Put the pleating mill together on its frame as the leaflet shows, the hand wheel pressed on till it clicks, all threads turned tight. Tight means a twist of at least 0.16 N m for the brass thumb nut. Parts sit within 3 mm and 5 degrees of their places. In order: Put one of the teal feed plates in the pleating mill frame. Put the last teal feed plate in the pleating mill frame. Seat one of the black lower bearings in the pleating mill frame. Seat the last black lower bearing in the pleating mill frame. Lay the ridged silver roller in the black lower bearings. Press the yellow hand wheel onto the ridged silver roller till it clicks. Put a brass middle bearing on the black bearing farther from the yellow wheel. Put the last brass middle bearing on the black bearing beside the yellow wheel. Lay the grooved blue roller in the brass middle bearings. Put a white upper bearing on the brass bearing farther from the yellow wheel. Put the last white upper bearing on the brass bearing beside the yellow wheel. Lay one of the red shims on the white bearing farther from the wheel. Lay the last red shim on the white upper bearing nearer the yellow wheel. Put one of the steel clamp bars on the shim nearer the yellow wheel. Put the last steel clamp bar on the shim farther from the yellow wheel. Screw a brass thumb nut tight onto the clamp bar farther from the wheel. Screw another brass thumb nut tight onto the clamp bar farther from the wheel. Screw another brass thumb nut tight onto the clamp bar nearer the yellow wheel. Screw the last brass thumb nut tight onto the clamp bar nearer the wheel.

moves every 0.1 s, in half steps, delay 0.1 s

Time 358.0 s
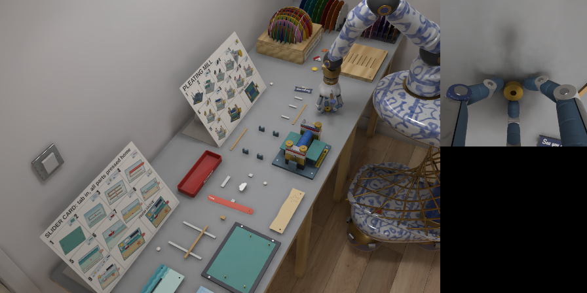C547 R587817591500600500415500553032t500476647i521512647m479512647e616682568

Rt500503499i497498499m503498499
Rt500506497i492495496m508495496
Rt500509496i488493494m513493494
Rt500511495i487493493m513492493
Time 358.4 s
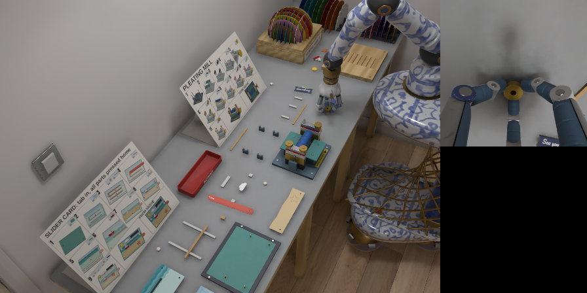C547 R587817591500600500415500553024t500480646i517510646m483510646e616682568

Ri488493494
hold
hold
R500482500500496500500
R498464496500488500500
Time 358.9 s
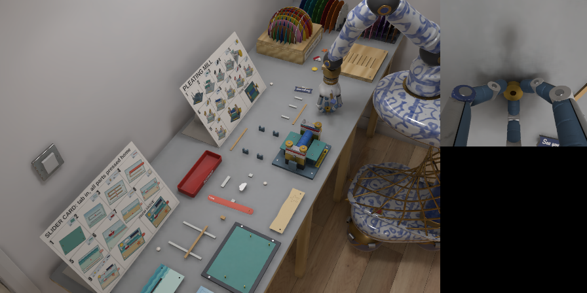C547 R587817591500600500415500553021t500481646i516509646m484510646e616682568

R491458485500470500500
R483462479500452500500
R480468473500438500500
R480470471500434500500
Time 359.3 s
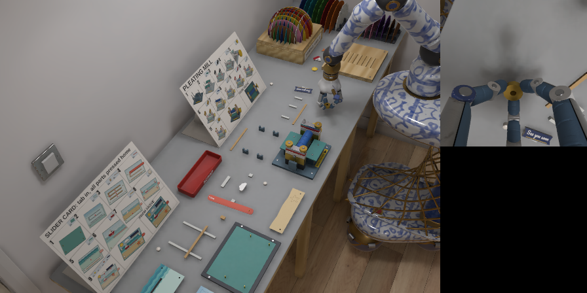C547 R585809588500600500406500534021t500481646i516509646m484510646e622677566

R480472473500434500500e517490493
R480476473500434500500
R480478473500434500500
R480478475500436500500
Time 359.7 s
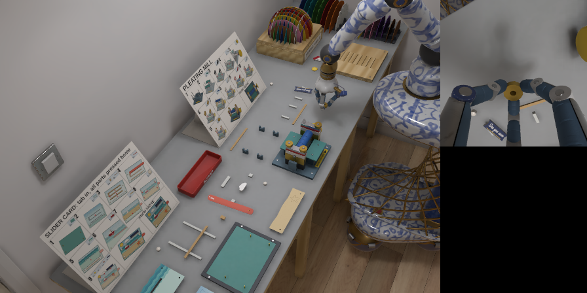C547 R581803582500600500401500485021t500481646i516509646m484510646e625674564

R482480477498436500500
R482480477498434500500
R482480477500434500500
R484482477500434500500
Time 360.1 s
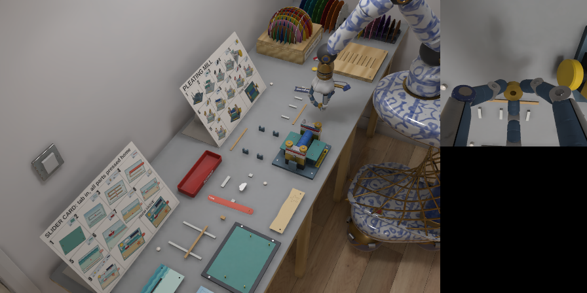C547 R577799577499600500420499440021t500481646i516509646m484510646e627673566

R484482477500436500500
R484482477500436500500e502498500
R484482475500434500500
R484482475500434500500i489492494m511491494
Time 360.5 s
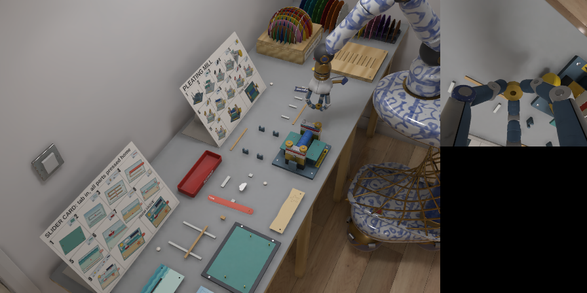C547 R574795573500600500452500412021t500481646i516509646m484510646e628672568

R481482479500436500500
R482482477498436500500
R482484475498434500500
R482482475500434500500
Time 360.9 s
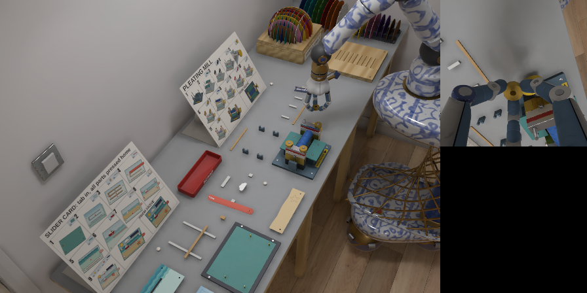C547 R569791567500600500505500400022t500481646i516509646m484509646e628672569

R482482475500434500500
R482482475500434500500
R480482475500436500500e496504500
R480482471498436500500e494506498
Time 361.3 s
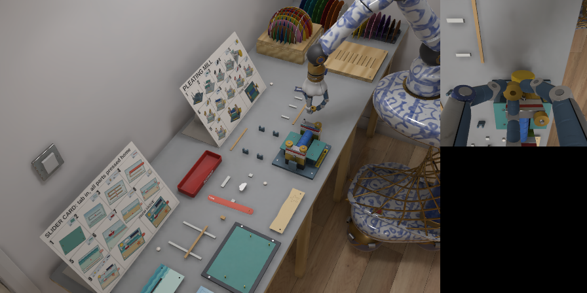C547 R565787562500600500552500415022t500481646i516509646m484509646e627672571

R478482468498434500500
R476482468500434502500
R474482466500436502500
R474484464500438500500
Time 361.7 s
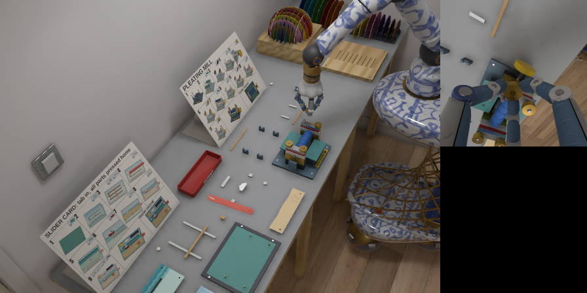C547 R560783555500600500586500450022t500481646i516509646m484509646e625674571

R480496471500452500500
R485508481498470500500
R495508490498486500500
R498502498
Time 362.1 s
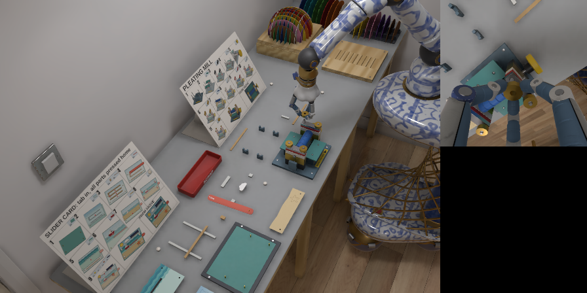C547 R556782549500600500599500483022t500481646i516509646m484509646e621677571

R500498500500500502500
hold
hold
hold
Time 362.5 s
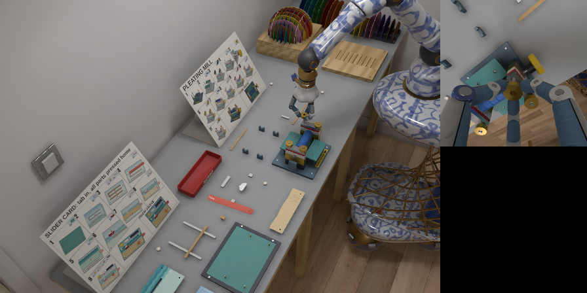C547 R556783549500600500599500485022t500481646i516509646m484509646e621677571

R502504500
R502508500i490491495
R502510500
R502508502
R500508502
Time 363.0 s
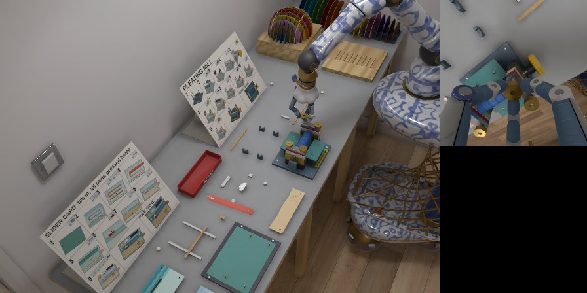C547 R556784548499600500599500485022t500481646i516508646m484509646e621677571

R500508500
R500510500
R500510500
R500508500
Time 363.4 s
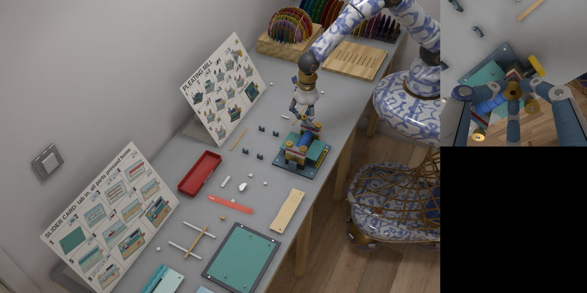C547 R556786549500600500599500485022t500481646i517508646m484509646e620678571

R500508500
R500510500
R500508500
R500504500i489493494
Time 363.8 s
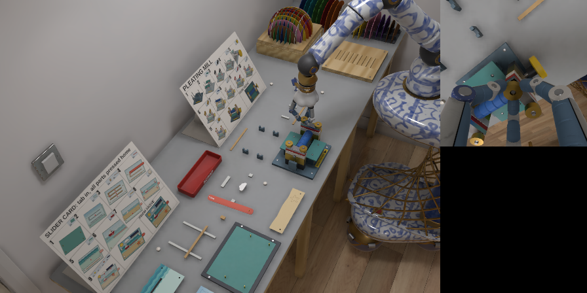C547 R556788549500600500599500485022t500481646i517508646m484509646e619679571

hold
hold
R500502502502548498500
R500502502502598498500
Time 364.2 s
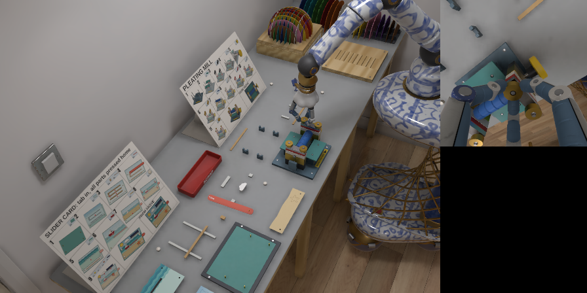C547 R556789549500600500598500481021t500481646i516509646m484509646e619679571

R500502502500618500500e508498464
R500502502500618500500
R500502502502618500500
R500502502502620500500
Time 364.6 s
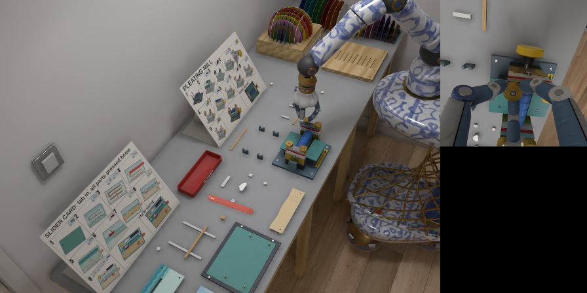C547 R556789548500600500551500414021t500481646i516509646m484509646e620679565

R502502504500620500500
R502502504500620500500
R502502504502620500500m511490494e507504462
R502502504502620500500
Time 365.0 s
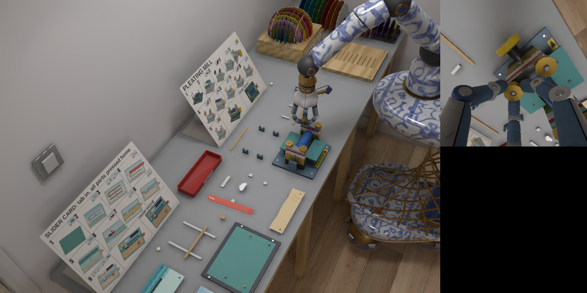C547 R556789548500600500466500406021t500482646i516509646m484510646e622679559

R502502504500618500500
R502502504500618500500
R502502504500620500500e507510462
R502502504500620500500
